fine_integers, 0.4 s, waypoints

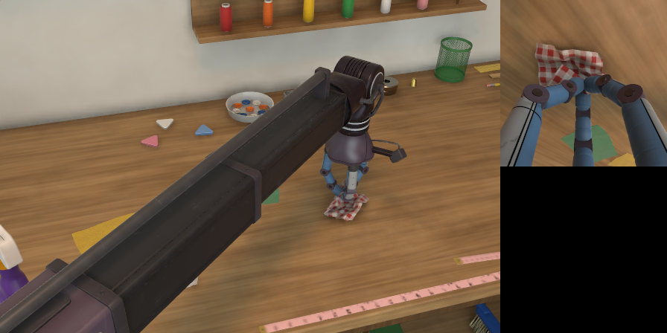R 939 -88 852, 0 0 -100, -90 44 0, 1, tips 0 -7 146, 7 4 146, -8 4 146. Camera 84 -362 1580, 69 39 -60, 49 -87 0
93893,-8806,85184,16603,-26667,84,51,0,-741,14598,742,390,14560,-811,384,14553

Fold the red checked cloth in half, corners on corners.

94062,-9180,85187,16598,-26664,108,4035,0,2249,12421,-2699,-1572,11287,2681,-1596,11271
